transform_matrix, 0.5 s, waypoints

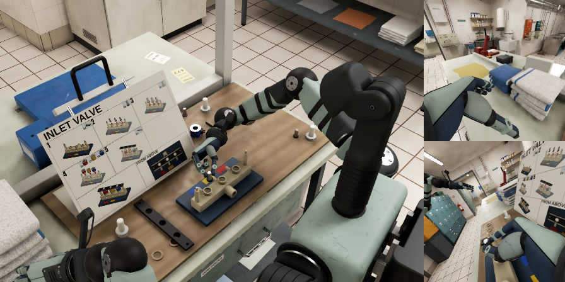R 452 -52 125, -75 62 -25, 65 76 -8, 2, tips 13 28 104, 13 48 106, 5 37 55, -8 36 48. L 480 441 274, 63 -31 -71, -44 -90 1, 81, tips 13 10 103, 18 -89 104, 3 -90 105, -11 -90 102. Camera -71 648 1060, 43 -59 -68, -81 -59 0
right matrix: -0.139 0.648 -0.749 0.452 0.216 0.758 0.615 -0.052 0.966 -0.076 -0.246 0.125; gripper: 0.002; thumb: 0.013 0.028 0.104; index: 0.013 0.048 0.106; middle: 0.005 0.037 0.055; ring: -0.008 0.036 0.048
left matrix: 0.642 -0.441 0.627 0.480 -0.311 -0.898 -0.313 0.441 0.701 0.006 -0.714 0.274; gripper: 0.081; thumb: 0.013 0.010 0.103; index: 0.018 -0.089 0.104; middle: 0.003 -0.090 0.105; ring: -0.011 -0.090 0.102

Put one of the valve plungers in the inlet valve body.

right matrix: -0.135 0.634 -0.762 0.447 0.177 0.772 0.611 -0.042 0.975 -0.052 -0.217 0.102; gripper: 0.000; thumb: 0.014 0.033 0.103; index: 0.014 0.043 0.104; middle: 0.005 0.037 0.057; ring: -0.008 0.035 0.051
left matrix: 0.642 -0.441 0.628 0.480 -0.312 -0.898 -0.312 0.441 0.701 0.004 -0.713 0.275
